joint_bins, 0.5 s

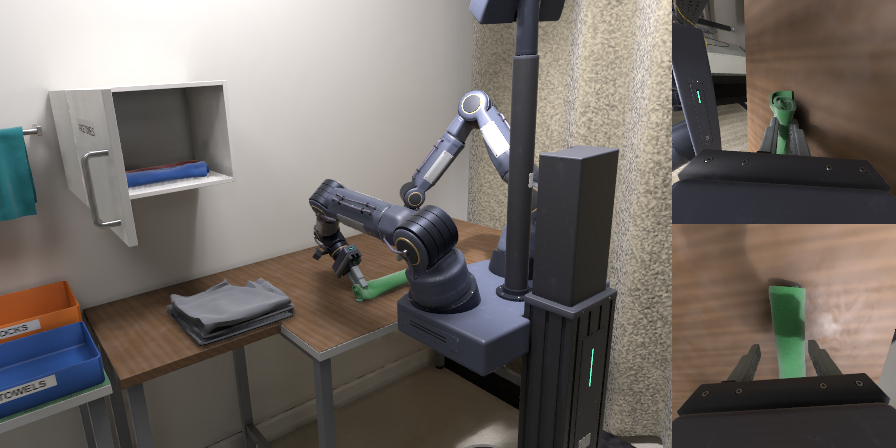R joints -8 47 9 109 -54 35 -30, 446 -92 69, 11 0 -99, -99 -1 -11, 68. L joints 2 84 18 48 -23 103 -64, 458 87 30, -77 -2 -64, 64 1 -77, 14. Torso joints 538. Base. Camera -718 958 665, 80 -53 -28, -57 -82 -6

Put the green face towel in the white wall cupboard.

121 128 121 134 118 118 141 158 128 128 128 128 128 128 128 27 128 128 128 128
